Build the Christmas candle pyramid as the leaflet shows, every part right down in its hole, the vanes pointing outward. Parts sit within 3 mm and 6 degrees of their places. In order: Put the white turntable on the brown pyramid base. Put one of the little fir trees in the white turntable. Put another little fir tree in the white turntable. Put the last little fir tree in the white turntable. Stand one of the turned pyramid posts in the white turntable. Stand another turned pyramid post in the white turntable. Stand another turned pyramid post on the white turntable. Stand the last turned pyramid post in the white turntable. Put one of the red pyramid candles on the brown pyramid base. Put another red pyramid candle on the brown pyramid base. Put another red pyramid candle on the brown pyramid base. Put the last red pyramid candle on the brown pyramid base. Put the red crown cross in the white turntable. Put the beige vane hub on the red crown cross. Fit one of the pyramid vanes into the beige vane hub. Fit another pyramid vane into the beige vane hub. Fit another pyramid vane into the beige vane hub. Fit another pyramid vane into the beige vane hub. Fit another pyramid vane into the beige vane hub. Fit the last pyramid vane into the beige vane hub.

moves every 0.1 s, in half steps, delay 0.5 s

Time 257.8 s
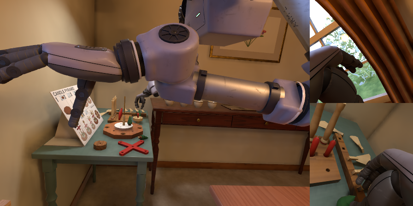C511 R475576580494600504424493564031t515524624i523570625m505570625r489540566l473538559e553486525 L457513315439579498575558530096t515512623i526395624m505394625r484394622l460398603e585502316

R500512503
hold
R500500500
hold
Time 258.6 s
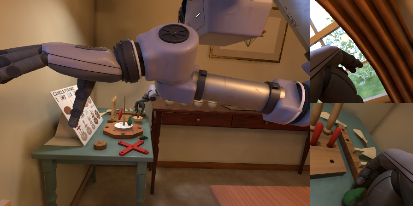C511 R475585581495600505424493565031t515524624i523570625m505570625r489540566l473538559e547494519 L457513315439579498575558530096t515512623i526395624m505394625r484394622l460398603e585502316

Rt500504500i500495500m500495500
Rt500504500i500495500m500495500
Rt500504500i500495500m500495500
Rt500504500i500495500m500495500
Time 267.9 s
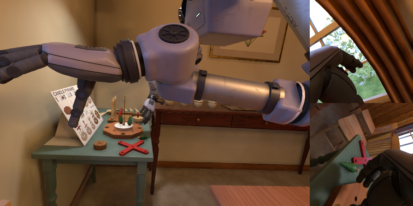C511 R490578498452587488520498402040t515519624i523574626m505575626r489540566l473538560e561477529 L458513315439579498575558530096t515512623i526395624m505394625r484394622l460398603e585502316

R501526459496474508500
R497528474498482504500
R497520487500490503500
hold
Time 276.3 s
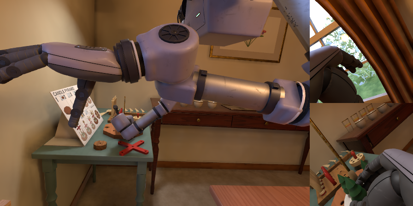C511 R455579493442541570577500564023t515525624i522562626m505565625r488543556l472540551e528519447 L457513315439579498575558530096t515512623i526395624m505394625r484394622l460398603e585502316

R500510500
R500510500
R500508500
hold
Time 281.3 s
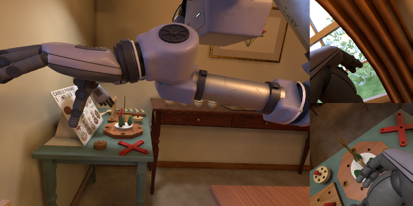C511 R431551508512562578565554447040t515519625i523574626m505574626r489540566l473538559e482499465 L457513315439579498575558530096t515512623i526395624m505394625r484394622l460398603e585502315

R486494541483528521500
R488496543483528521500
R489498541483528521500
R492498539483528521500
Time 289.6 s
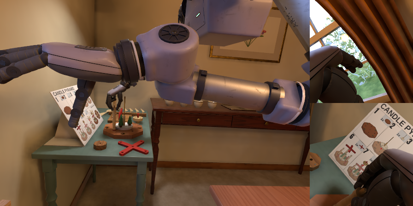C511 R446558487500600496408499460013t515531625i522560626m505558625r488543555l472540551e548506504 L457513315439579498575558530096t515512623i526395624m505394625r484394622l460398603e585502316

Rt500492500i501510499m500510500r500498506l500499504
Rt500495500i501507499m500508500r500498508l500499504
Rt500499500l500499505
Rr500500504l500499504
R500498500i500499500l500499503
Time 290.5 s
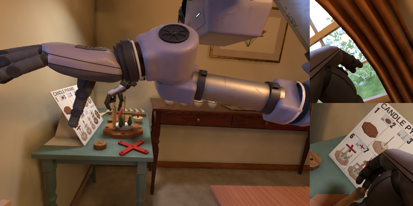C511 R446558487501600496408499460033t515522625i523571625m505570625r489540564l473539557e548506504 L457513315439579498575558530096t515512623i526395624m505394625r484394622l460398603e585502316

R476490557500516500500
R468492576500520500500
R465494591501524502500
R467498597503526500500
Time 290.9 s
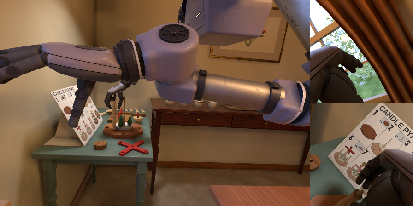C511 R446553488500600497408499460033t515523625i523570625m505570625r489540566l473537559e548503509 L457513315439579498575558530096t515512623i526395624m505394625r484394622l460398603e585502315

R469500600503526500500
R471502599503526500500
R476504602503526500500
R479504603503526500500
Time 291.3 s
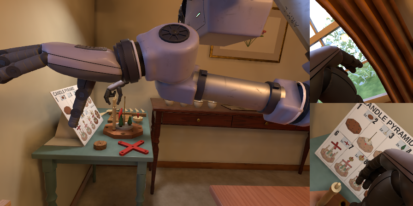C511 R440551503500600496403499474033t515523625i523570625m505570625r489540566l473537559e544496517 L457513315439579498575558530096t515512623i526395624m505394625r484394622l460398603e585502315

R482504603503526500500
R484506599503524500500
R486506592503522500500
R489506580503520500500
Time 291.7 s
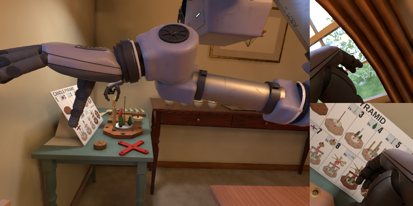C511 R434551522500600498400500491033t515523625i523570625m505570625r489540566l473537559e538490523 L458513315439579498576558530096t515512623i526395624m505394625r484394622l460398603e585502315

R493514556503516500500
R496524531503510500500
R499530511
R498530504
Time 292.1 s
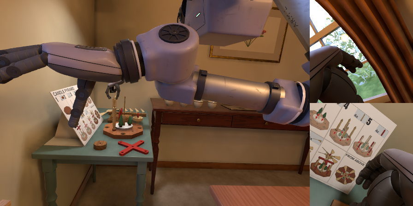C511 R431552544500600498400500508033t515523625i523570625m505570625r489540566l473537559e532488525 L457513315439579498575558530096t515512623i526395624m505394625r484394622l460398603e585502315

R500520500
hold
hold
R500500500
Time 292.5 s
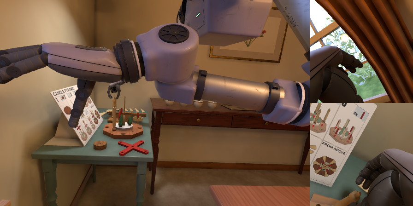C511 R429556554499600499402500518033t515523625i523570625m505570625r489540566l473537559e528490522 L458513315439579498575558530096t515512623i526395624m505394625r484394622l460398603e585502316

Rt500503500i500499500m500498500
Rt500506500i500496500m500495500
hold
Rt500505500i500496500m500495500
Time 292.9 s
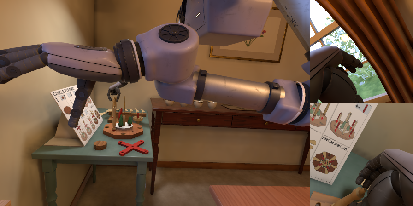C511 R429559554499600500402499518033t515523625i523570625m505570625r489540566l473537559e527492521 L458513315439579498575558530096t515512623i526395624m505394625r484394622l460398603e585502316

Rt500505500i500496500m500495500
Rt500505500i500496500m500495500
Rt500505500i500496500m500495500
Rt500505500i500496500m500495500
Rt500502499i500499500m500499500
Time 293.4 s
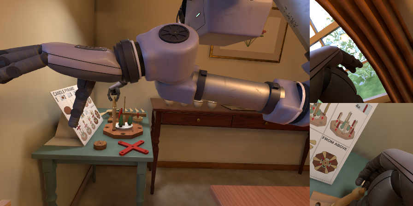C511 R429559554499600500402499518022t515529625i522566625m505565625r489540566l473537559e527492521 L457513315439579498575558530096t515512623i526395624m505394625r484394622l460398603e585502316

Rt501508497i500498499m500498498r500500499l500500499
Rt502513495i500495498m500496497r500500497l500500497
Rt502515495i499493498m500494497
R500498500t501513496r500500497l500500497
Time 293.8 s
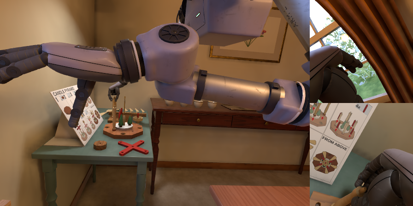C511 R429559554499600500402499518014t515533625i522562625m505560626r489540566l473537559e527492521 L457513315439579498575558530096t515512623i526395624m505394625r484394622l460398603e585502316

R500482500r500500497
R500466497l500500498
R505462483r500500497l500500498
R512468460
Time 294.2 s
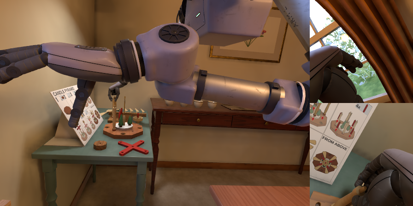C511 R429559554499600500402499518011t515535624i522563625m505560625r489540564l473537557e527492521 L457513315439579498575558530096t515512623i526395624m505394625r484394622l460398603e585502316

R519466434r500501497l500501498
R523460419499498498500
R525456409
R528452402500496500500i499492497r500501498l500501499
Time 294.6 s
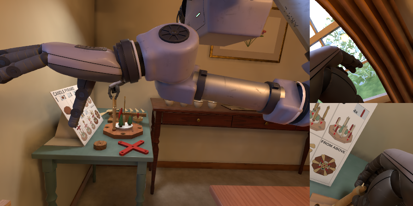C511 R430553553499600500402499518011t515535624i522562625m505560625r489540560l473537554e530489524 L457513315439579498575558530096t515512623i526395624m505394625r484394622l460398603e585502315

R528454402
R529452401497496500500
R530454403r500501500l500501499
R537456405
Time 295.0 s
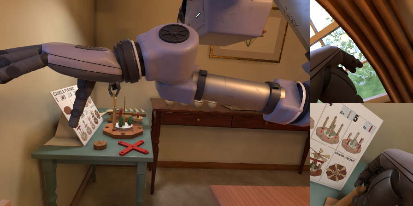C511 R434545537500600500402500518011t515535624i522562625m505560625r488541557l473538552e539484528 L457513315439579498576558530096t515512623i526395624m505394625r484394622l460398603e585502315

R549464406499498498500
R562476411499496498500
R579496426
R588516444
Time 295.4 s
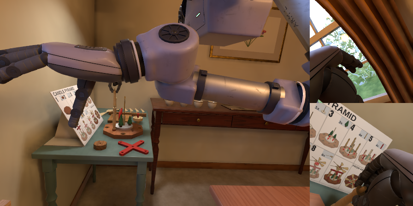C511 R440535516499600500401499516011t515535624i522562625m505560625r488542556l472539551e545480530 L457513315439579498576558530096t515512623i526395624m505394625r484394622l460398603e585502315

R593538460500496500500
R589558474
R567572485
R545578493499498498500
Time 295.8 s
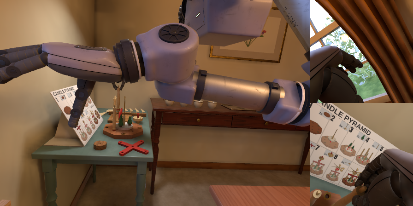C511 R453530498499600500401499514011t515535624i522562625m505560625r488543556l472540551e554482527 L457513314439579498575558530096t515512623i526395624m505394625r484394622l460398603e585502316

R523566497
R508546501
R500526500
hold
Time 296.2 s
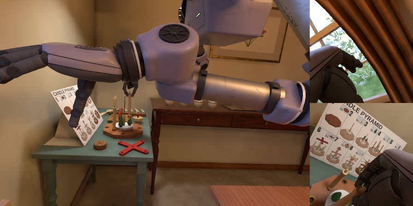C511 R471541492499600500401499512011t515535624i522562625m505560625r488543556l472540551e573487516 L458513315439579498576558530096t515512623i526395624m505394625r484394622l460398603e585502315

hold
hold
hold
hold
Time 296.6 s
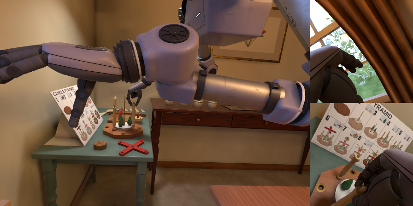C511 R474552491499600500401499512011t515535624i522562625m505560625r488543556l472540551e578494505 L457513315439579498575558530096t515512623i526395624m505394625r484394622l460398603e585502316

R501502502
R504504502500500503500
R504506502
R504508502500500503500
R500508500
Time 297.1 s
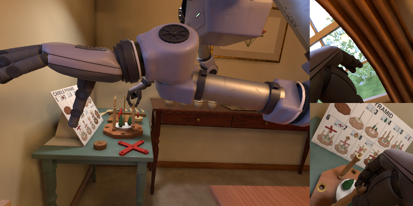C511 R474552491499600500401500512011t515535624i522562625m505560625r488543556l472540551e578494505 L457513315439579498575558530096t515512623i526395624m505394625r484394622l460398603e585502316

R500510500500500503500
R500510500
R500512500
R500512500
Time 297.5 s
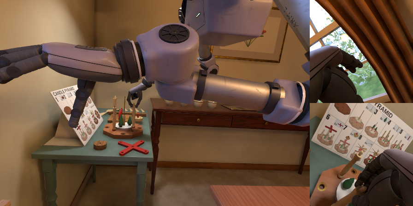C511 R474553492498600500401498512011t515535624i522562625m505560625r488543556l472540551e579493504 L458513315439579498575558530096t515512623i526395624m505394625r484394622l460398603e585502316

R499512498
R500512500
R500510500
R500506500
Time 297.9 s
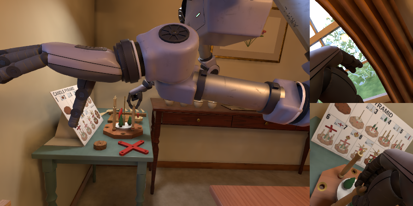C511 R474555492497600500401497512011t515535624i522562625m505560625r488543556l472540551e580494502 L458513315439579498575558530096t515512623i526395624m505394625r484394622l460398603e585502316

hold
hold
R503502500t501506498i500496499m500497499
Rt501500500i500500501m500499500
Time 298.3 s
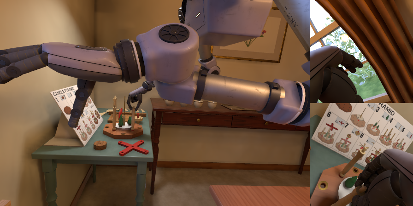C511 R474558492497600499401497512011t515535624i522562625m505560625r488543556l472540551e580496500 L457513315439579498575558530096t515512623i526395624m505394625r484394622l460398603e585502316

Rt500499500i500501500m500501500
Rm500501500
Rt500499500i500501499m500502500
Rt500499500i500501500
Rt500495500i500505500m500506500
Rt500491500i501508500m500508500r500498504l500499504
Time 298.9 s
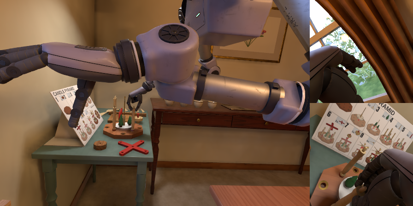C511 R474558492497600499401497512014t515533624i522563626m505560625r488543556l472540551e580496500 L457513315439579498575558530096t515512623i526395624m505394625r484394622l460398603e585502316

Rm500507500r500497506
Ri500502500r500497507l500499505
Rr500499506l500499504
Rl500499504
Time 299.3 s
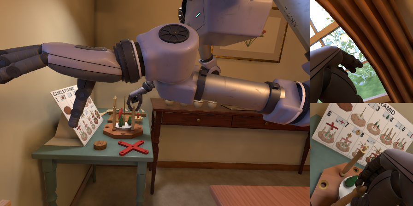C511 R474558492497600499401497512018t515531624i522566625m505563625r488543556l472540551e580496500 L457513315439579498575558530096t515512623i526395624m505394625r484394622l460398603e585502316

R500488500
R500468500
R490458500
R472458499
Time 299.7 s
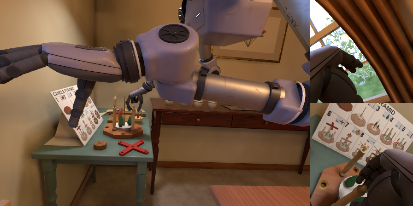C511 R474558492497600499401497512032t515524624i523571625m505570625r489540564l473539557e580496500 L457513315439579498575558530096t515512623i526395624m505394625r484394622l460398603e585502316

R447458501
R425454505500502497500
R411454516500504497500
R403456528502504499500r500500501
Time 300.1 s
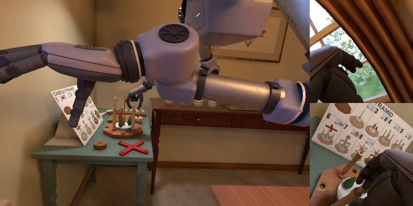C511 R474553492497600500401497512032t515523624i523571625m505570625r489540565l473538559e579493504 L458513315439579498576558530096t515512623i526395624m505394625r484394622l460398603e585502315

R406468548502504499500
R412484566502504499500
R426500584500506497500
R441512594
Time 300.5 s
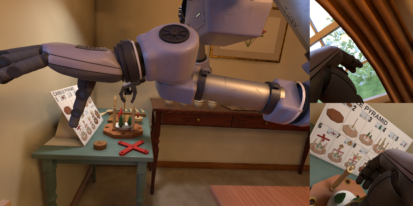C511 R459543493498600499401498513032t515523624i523571625m505570625r489540565l473538559e565498508 L457513314439579498575558530096t515512623i526395624m505394625r484394622l460398603e585502316

R452520604500504500500
R463524608
R471526606501502502500
R477528610
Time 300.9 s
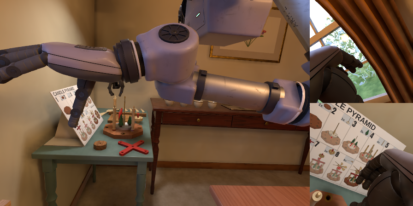C511 R441540506500600500401500516032t515523624i523571625m505570625r489540566l473538559e547497516 L457513315439579498575559530096t515512623i526395624m505394625r484394622l460398603e585502316

R481528612
R485528611
R490526607
R492526597
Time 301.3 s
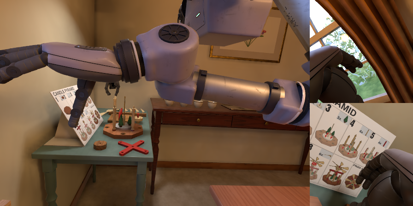C511 R433544528500600499402500518032t515523624i523571625m505570625r489540566l473538559e539489524 L457513315439579498575558530096t515512623i526395624m505394625r484394622l460398603e585502315

R494526581
R496528554
R501532530
R501536512
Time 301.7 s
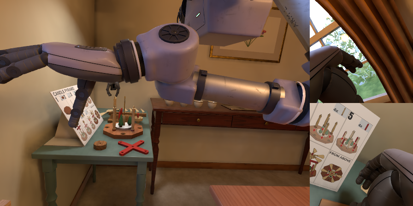C511 R429549551500600499402500518032t515523624i523571625m505570625r489540566l473538559e531487525 L457513315439579498575558530096t515512623i526395624m505394625r484394622l460398603e585502315

R501530502
hold
R500504500
hold
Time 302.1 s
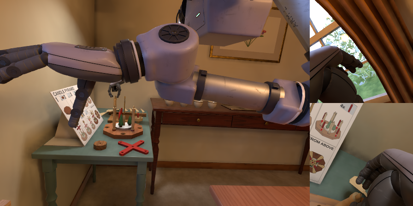C511 R429556564500600499402500518032t515523624i523571625m505570625r489540566l473538559e522488523 L457513315439579498575558530096t515512623i526395624m505394625r484394622l460398603e585502316

hold
Rt500503500i500498500m500497500
Rt500505500i500496500m500496500
Rm500496500
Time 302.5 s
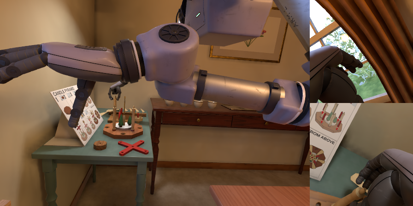C511 R429559564500600500402500518032t515523624i523571625m505570625r489540566l473538559e520489521 L457513315439579498575558530096t515512623i526395624m505394625r484394622l460398603e585502316

Rt500504500i500496500m500496500
Rt500504500i500496500m500496500
Rt500504500i500496500m500496500
Rt500504500i500496500m500495500
Rt500504500i500496500m500495500
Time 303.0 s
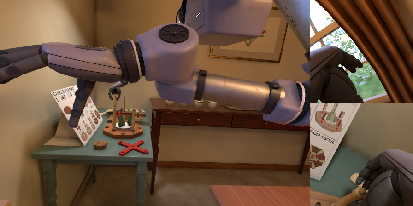C511 R429559564500600500402500518026t515527624i522568625m505567625r489540566l473538559e520489521 L457513315439579498575558530096t515512623i526395624m505394625r484394622l460398603e585502316

Rt500499500i500496500m500495500
Rt501503499i500499499m500499499
Rt501509497i500498499m500498498r500500498l500500499
Rt502516496i500496499m500497498r500500497l500500497
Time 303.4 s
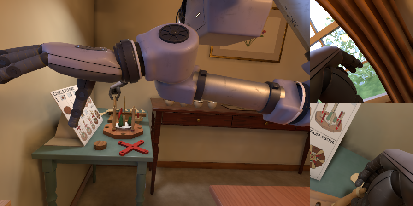C511 R429559564500600500402500518016t515531624i522563625m505562625r489540566l473538559e520489521 L457513315439579498575558530096t515512623i526395624m505394625r484394622l460398603e585502316

R500492500t501514496i500494499m500495498r500500497
R500476500i499492497m500494497r500500497l500500498
R501468492500502500500i499491497m500493497r500500497l500500498
R504470476500506500500r500500497l500500498
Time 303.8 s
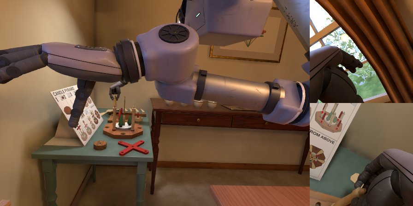C511 R429559564500600500402500518014t515531624i522561625m505559625r489540566l473538559e520489521 L457513315439579498575558530096t515512623i526395624m505394625r484394622l460398603e585502316

R510478454500510500500m500494498r500500497l500500498
R515482432500514500500
R522484414499516498500t501513496r500501497l500501498
R529486407497518500500
